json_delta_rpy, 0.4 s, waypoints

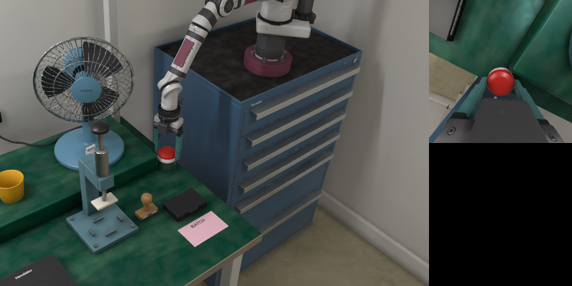R 379 -307 813, 0 0 -100, -36 -93 0, 60. Camera 1595 -179 1788, -80 1 -60, -5 99 9

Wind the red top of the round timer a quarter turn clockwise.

{"arm": {"position": {"x": 0.1, "y": 0.1, "z": -7.1}, "rotation": {"roll": -0.1, "pitch": 0.1, "yaw": -0.5}, "grip": 0.68}}
